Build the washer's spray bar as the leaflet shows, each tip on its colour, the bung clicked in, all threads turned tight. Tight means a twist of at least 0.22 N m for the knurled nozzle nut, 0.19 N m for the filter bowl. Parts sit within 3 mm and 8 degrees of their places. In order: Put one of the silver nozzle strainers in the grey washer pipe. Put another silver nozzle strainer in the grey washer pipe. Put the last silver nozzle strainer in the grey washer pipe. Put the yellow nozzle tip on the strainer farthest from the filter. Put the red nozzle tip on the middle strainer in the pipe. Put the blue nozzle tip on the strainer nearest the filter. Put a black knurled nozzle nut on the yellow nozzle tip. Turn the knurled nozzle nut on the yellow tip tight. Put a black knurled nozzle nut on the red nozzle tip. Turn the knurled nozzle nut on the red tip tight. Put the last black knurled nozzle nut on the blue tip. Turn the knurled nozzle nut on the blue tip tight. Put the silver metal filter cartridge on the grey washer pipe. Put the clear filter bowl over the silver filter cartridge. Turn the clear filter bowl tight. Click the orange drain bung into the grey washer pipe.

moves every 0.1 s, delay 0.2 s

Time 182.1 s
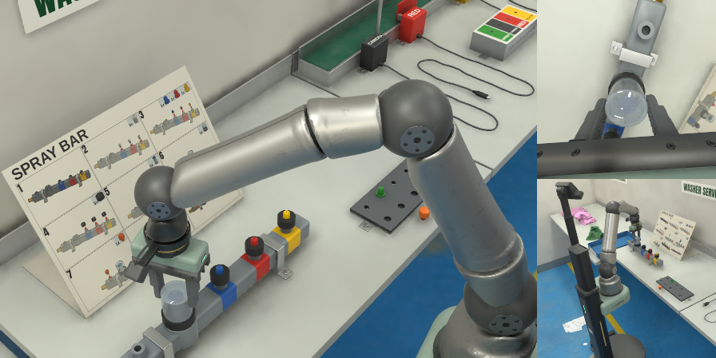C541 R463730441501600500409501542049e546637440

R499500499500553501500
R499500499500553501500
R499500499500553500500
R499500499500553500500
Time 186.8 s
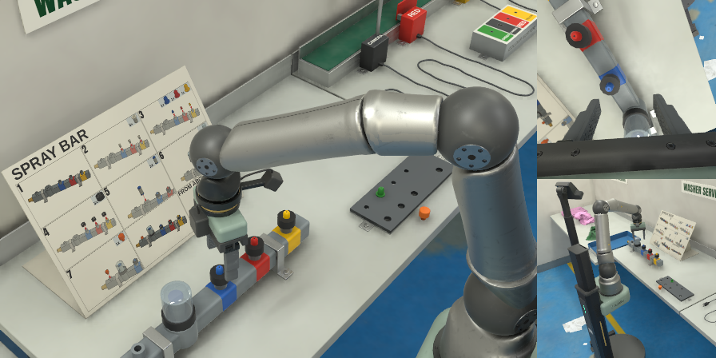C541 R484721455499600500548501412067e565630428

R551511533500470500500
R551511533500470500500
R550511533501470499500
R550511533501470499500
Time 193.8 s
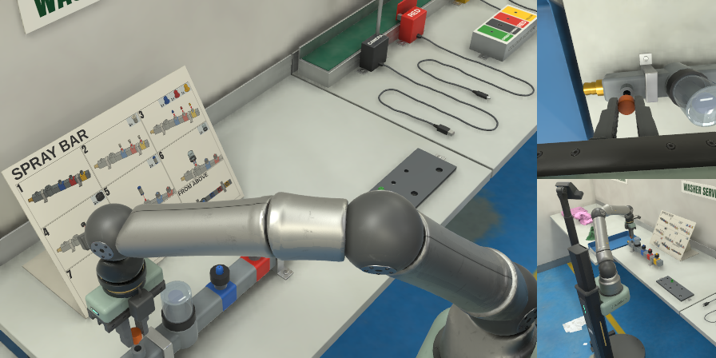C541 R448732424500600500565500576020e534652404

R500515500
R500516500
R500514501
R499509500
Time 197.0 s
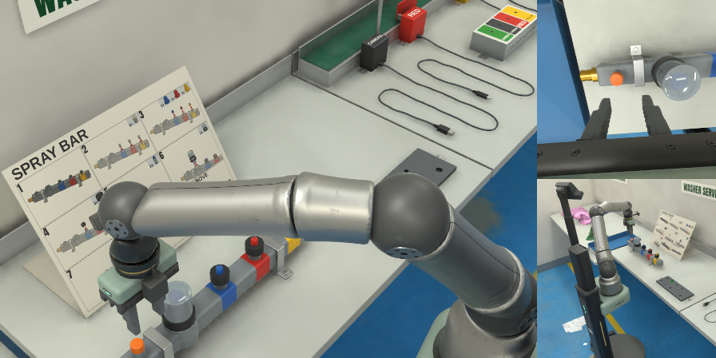C541 R454723424499600500566501576039e542645405

R508492501
R503498500
R500500500
hold
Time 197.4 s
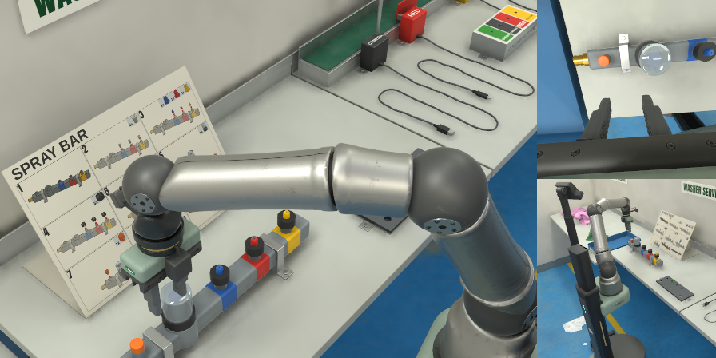C541 R463712425499600499565501576039e551639408

hold
hold
hold
hold
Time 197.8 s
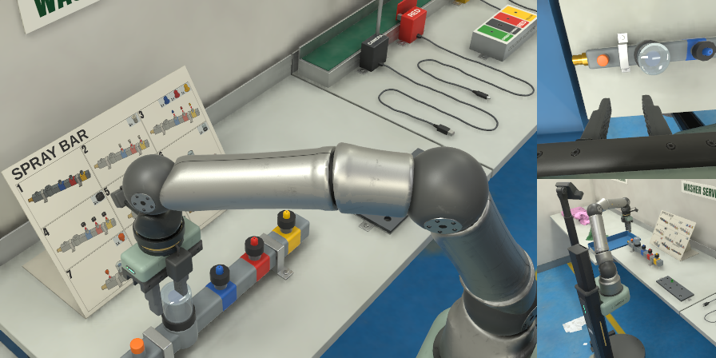C541 R463712425500600500565500576039e551639408

hold
hold
hold
hold
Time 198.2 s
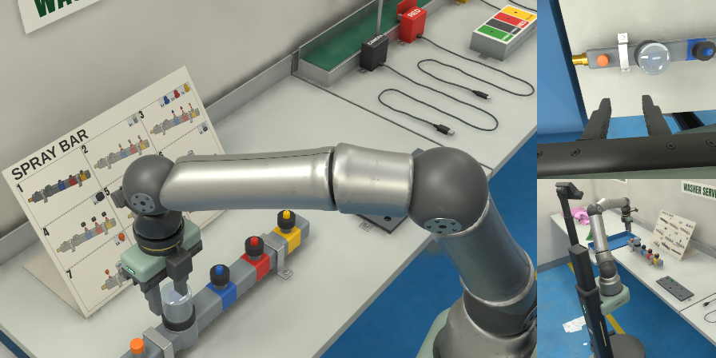C541 R463712425500600500565500576039e551639408

done
